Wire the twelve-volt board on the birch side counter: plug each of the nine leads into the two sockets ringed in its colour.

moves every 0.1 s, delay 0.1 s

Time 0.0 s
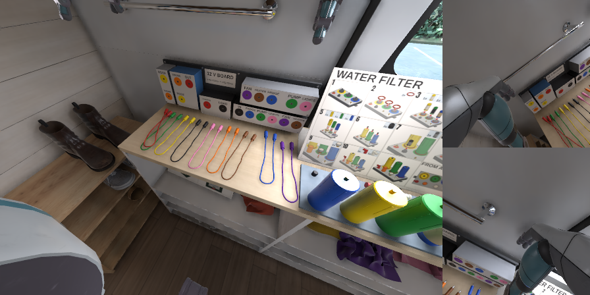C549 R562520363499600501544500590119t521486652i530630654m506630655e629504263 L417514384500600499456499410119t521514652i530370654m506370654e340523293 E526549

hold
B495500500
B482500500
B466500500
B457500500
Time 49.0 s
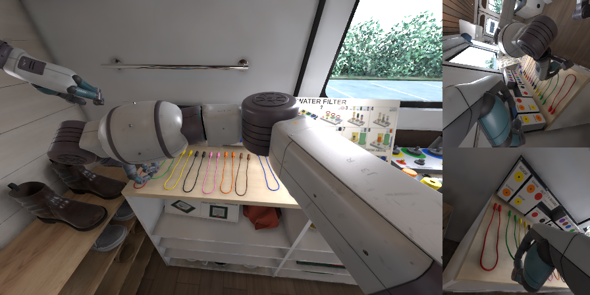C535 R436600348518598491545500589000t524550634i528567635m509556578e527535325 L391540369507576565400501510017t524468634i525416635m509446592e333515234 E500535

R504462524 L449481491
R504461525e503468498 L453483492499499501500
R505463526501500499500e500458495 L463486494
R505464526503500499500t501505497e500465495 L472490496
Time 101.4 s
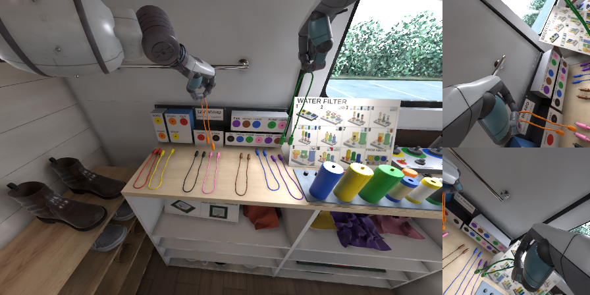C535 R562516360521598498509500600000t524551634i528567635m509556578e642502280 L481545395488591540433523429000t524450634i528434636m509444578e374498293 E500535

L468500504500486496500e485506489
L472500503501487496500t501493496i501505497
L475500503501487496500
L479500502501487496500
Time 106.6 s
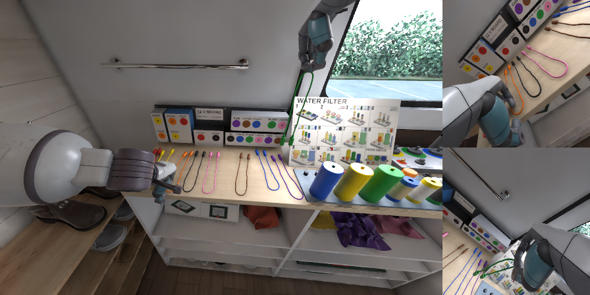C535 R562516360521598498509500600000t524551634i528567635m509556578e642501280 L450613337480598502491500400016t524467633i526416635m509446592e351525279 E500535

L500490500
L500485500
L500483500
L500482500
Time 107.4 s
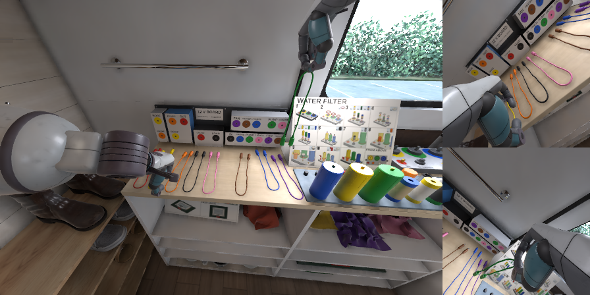C535 R562516360521598498509500600000t524551634i528567635m509556578e641501280 L450602337480598502491500400016t524467633i526416635m509446593e351520276 E500535

hold
hold
hold
hold
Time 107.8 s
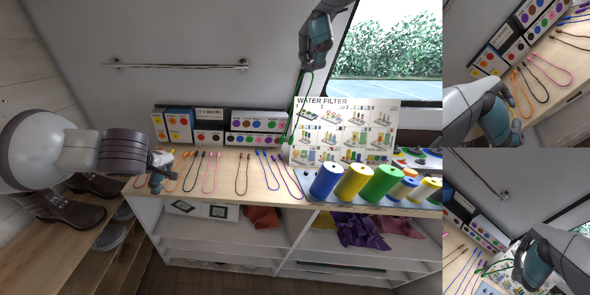C535 R562516360521598498509500600000t524551634i528567635m509556578e641501280 L450602337480598502491500400016t524467633i526416635m509446593e350520276 E500535

hold
hold
hold
hold
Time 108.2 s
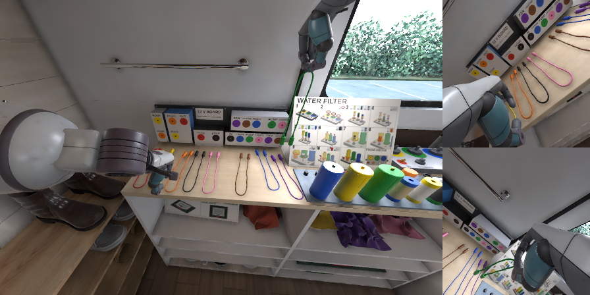C535 R562516360521598498509500600000t524551634i528567635m509556578e642501280 L450602337480598502491500400016t524467633i526416635m509446593e350520276 E500535

hold
L496494500
L492487501
L487479501
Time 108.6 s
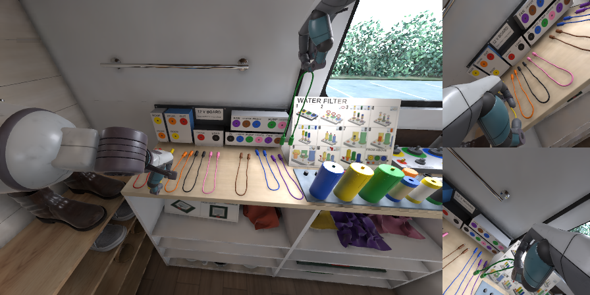C535 R562516360521598498509500600000t524551634i528567635m509556578e641501280 L449600337479598501491500400016t524467633i526416635m509446593e350520275 E500535

L484475501
L482473501
L481472501
L482472502e489499479
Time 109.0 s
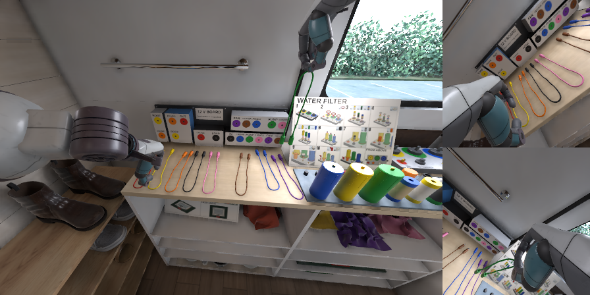C535 R562516360521598498509500600000t524551634i528567635m509556578e642501280 L441589338480598502491500400016t524467633i526416635m509446593e344517265 E500535

L482472502e490500480
L482473501e491498480
L482473501e492499481
L482472502
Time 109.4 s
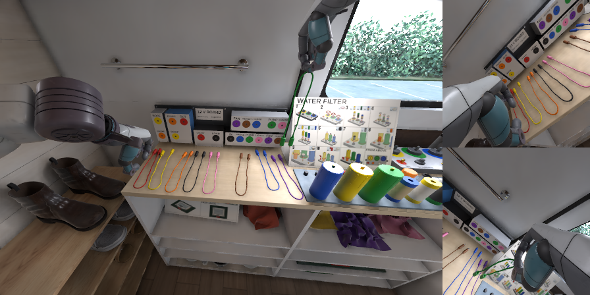C535 R562516360521598498509500600000t524551634i528567635m509556578e642501280 L435579339480598502491500400016t524467633i526416635m509446593e341517259 E500535

L482472502
L482472501
L483473501
L485476501
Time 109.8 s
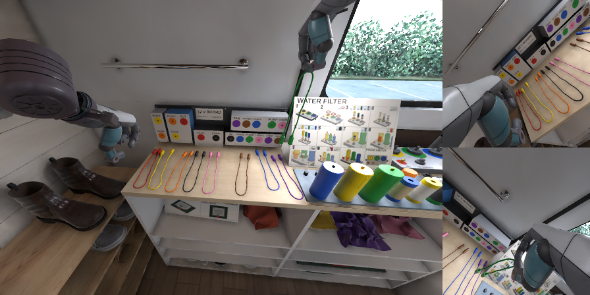C535 R562516360521598498509500600000t524551634i528567635m509556578e642501280 L427566339480598502491500400016t524467633i526416635m509446593e337516250 E500535

L488481501
L491486501
L492490501
hold
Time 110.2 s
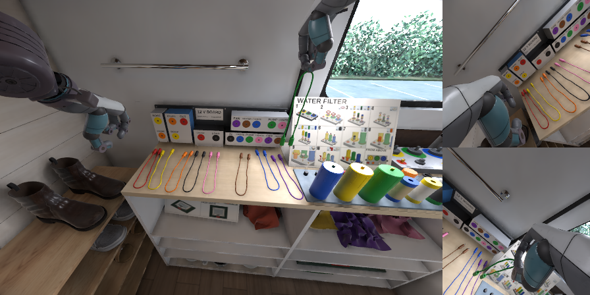C535 R562516360521598498509500600000t524551634i528567635m509556578e642501280 L423560340480598502491500400016t524467633i526416635m509446593e337516247 E500535

L499498500
hold
hold
L500500500
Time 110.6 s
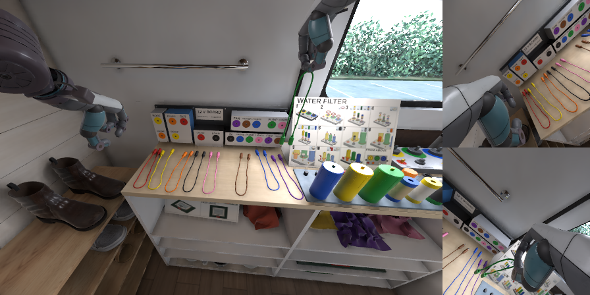C535 R562516360521598498509500600000t524551634i528567635m509556578e642501280 L422559340480598501491500400016t524467633i526416635m509446593e336516246 E500535

hold
hold
hold
L499500500
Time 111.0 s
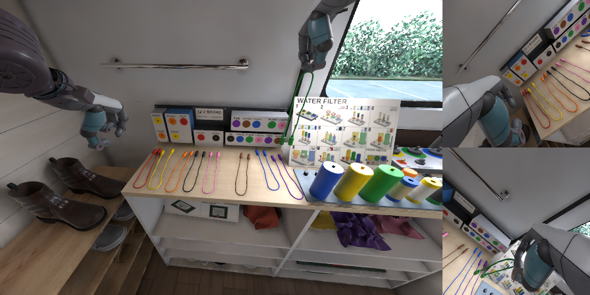C535 R562516360521598498509500600000t524551634i528567635m509556578e642501280 L422559340480598501491500400016t524467633i526416635m509446593e336516246 E500535

L499500500500500501500
L498499500
L498499500
L497499500
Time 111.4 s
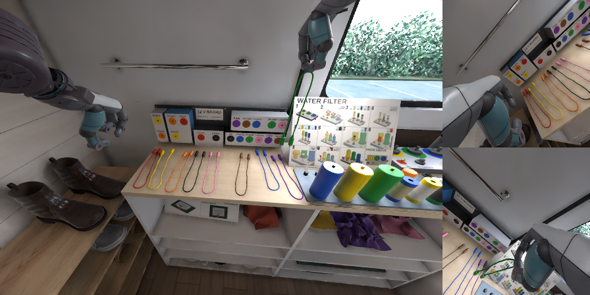C535 R562516360521598498509500600000t524551634i528567635m509556578e641501280 L422559340479598501491500400016t524467633i526416635m509446593e336516246 E500535

L496499500500500501500
L495498500
L495498500
L495498500500500501500e499497496
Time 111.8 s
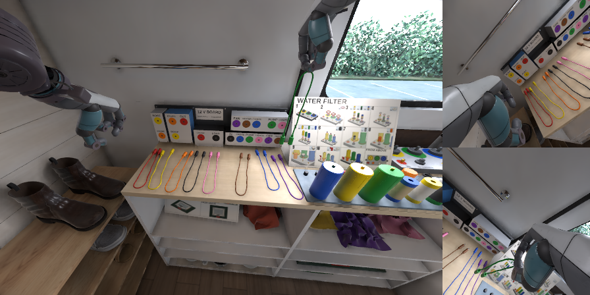C535 R562516360521598498509500600000t524551634i528567635m509556578e641501280 L420558340478598501491499400016t524467633i526416635m509446593e336516245 E500535

L494498500e500494495
L493497501500500501500
L492497500499500501500
L491497500499500502500e499497495
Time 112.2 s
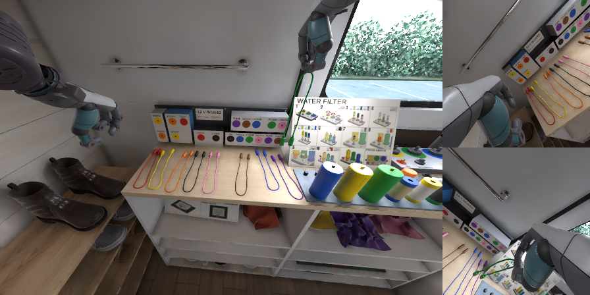C535 R562516360521598498509500600000t524551634i528567635m509556578e642502280 L417558340477597501491499400016t524467633i526416635m509446593e335515243 E500535

L491497500e498497493
L491496500500501501500e499496492
L490496499499501501500e499497493
L489496499499500502500e499497494
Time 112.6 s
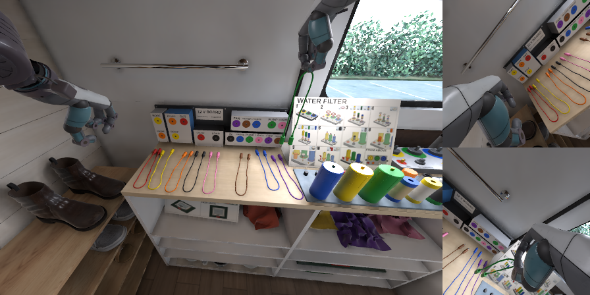C535 R562516360521598498509500600000t524551634i528567635m509556578e642501280 L414556340475597501490498400016t524467633i526416635m509446593e335514241 E500535

L488496499e499498493
L488496500500500502500e499497492
L488495500e499498492
L488495499499501502500e498497491
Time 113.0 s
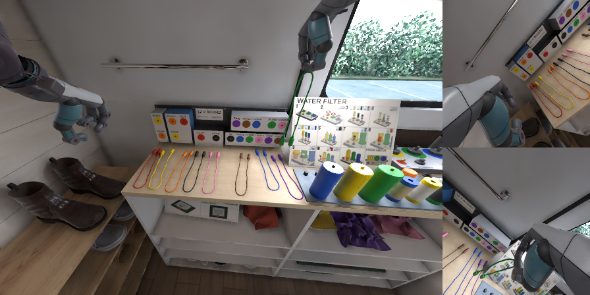C535 R562516360521598498509500600000t524551634i528567635m509556578e642501280 L408554340473596500490497401016t524467633i526416635m509446593e334513237 E500535

L487495498e499497491
L486496498e499498490
L486496499499500501500e498498490
L486496499e498500491
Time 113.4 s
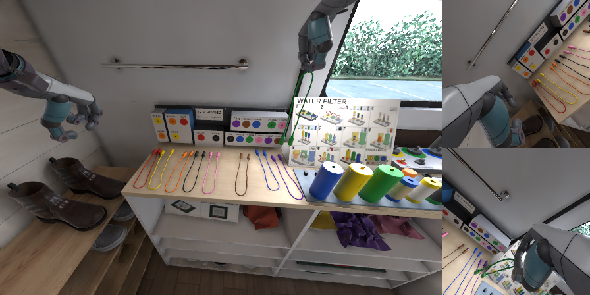C535 R562516360521598498509500600000t524551634i528567635m509556578e642502280 L403553339471596499489496401016t524467633i526416635m509446593e334512233 E500535

L485495498499501502500e498499490
L485495498e498499489
L485495498499501501500e498499489
L485496498499501501500e498500489
